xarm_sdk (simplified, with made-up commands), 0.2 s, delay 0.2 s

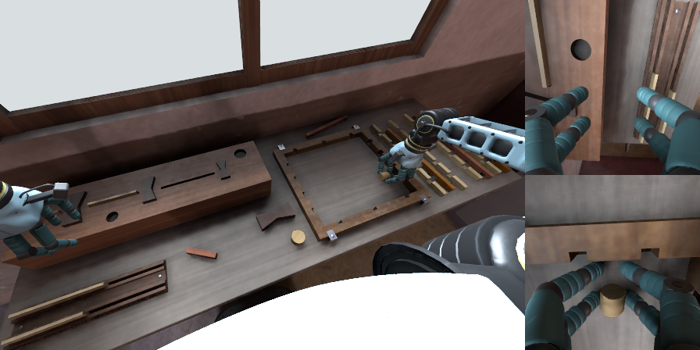R 342 -570 18, 0 2 -100, -100 4 0, 16, tips 19 -16 131, 19 16 131, -19 20 132, -19 -20 132. L 401 320 161, 0 0 -100, -100 -6 0, 49, tips 19 33 131, 19 -32 131, -19 -32 131, -19 32 131. Base. Head -20 54. Camera 120 -26 569, 55 -20 -81, -34 -94 0
right.set_servo_cartesian([342.5, -569.8, 18.3, 179.8, 1.3, -92.2])
right.set_gripper_position(118)
right.move_thumb(18.7, -16.0, 130.7)
right.move_index(18.6, 15.7, 130.7)
right.move_middle(-18.6, 20.3, 131.9)
right.move_ring(-18.6, -20.2, 131.8)
left.set_servo_cartesian([401.5, 320.0, 161.3, 180.0, 0.2, -86.6])
left.set_gripper_position(371)
left.move_thumb(18.5, 32.5, 131.0)
left.move_index(18.6, -32.4, 131.1)
left.move_middle(-18.6, -32.4, 131.1)
left.move_ring(-18.6, 32.5, 130.8)
base.move(0.0, 0.0, 0.0)
head.move(-20.1, 54.4)

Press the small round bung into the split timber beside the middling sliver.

right.set_servo_cartesian([342.5, -569.8, 18.0, 179.8, 1.3, -92.2])
right.set_gripper_position(0)
right.move_thumb(18.7, -10.3, 127.2)
right.move_index(18.6, 5.7, 125.7)
right.move_middle(-18.6, 4.2, 125.1)
right.move_ring(-18.6, -4.1, 125.0)
left.set_servo_cartesian([401.5, 319.8, 161.3, 180.0, 0.1, -86.6])
left.set_gripper_position(376)
left.move_thumb(18.5, 32.7, 131.0)
left.move_index(18.6, -33.1, 130.9)
left.move_middle(-18.6, -33.3, 130.6)
left.move_ring(-18.6, 32.7, 130.8)
base.move(0.0, 0.1, 0.0)
